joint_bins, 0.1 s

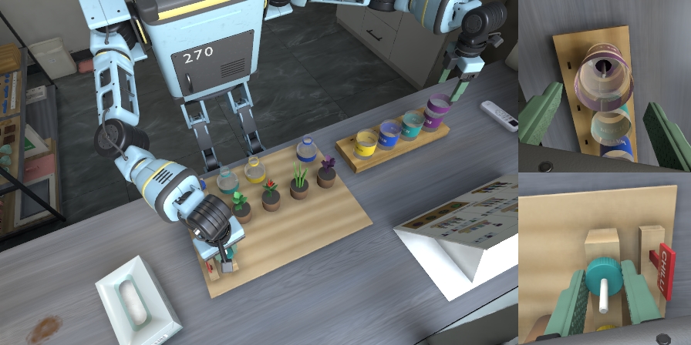R joints 88 17 -65 52 62 -89 -159, 632 -194 71, 0 1 -100, 15 -99 -1, 32. L joints 83 69 -50 70 76 -98 -114, 486 601 193, 1 0 -100, 94 -35 1, 78. Torso joints 453. Base. Camera 960 -186 841, -56 18 -81, 40 91 -7

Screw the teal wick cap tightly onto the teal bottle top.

130 129 129 130 129 125 129 65 128 127 129 127 132 126 128 208 128 128 128 128
